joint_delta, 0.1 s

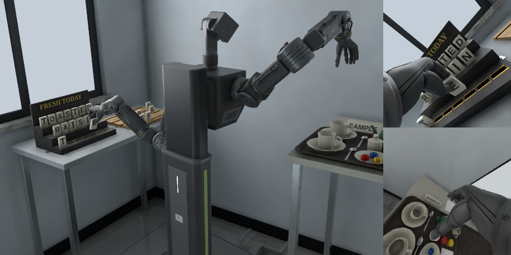R joints 33 131 -11 104 129 -69 3, 359 -439 419, 0 0 -100, 100 0 0, 81, tips 13 -10 103, 18 89 104, 3 90 105, -11 90 102, -24 88 86. L joints -16 1 128 123 31 -69 -18, -176 607 93, -16 45 -88, 11 -88 -47, 5, tips 12 -29 104, 19 -47 105, 5 -48 105, -9 -36 47, -18 -35 43. Torso joints 677. Base. Camera -1222 -1163 713, 67 67 -32, 70 -71 -3

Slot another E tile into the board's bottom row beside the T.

L430487565391604547420495t502484494i499509497m500506498r500500500l501501501 B500500500
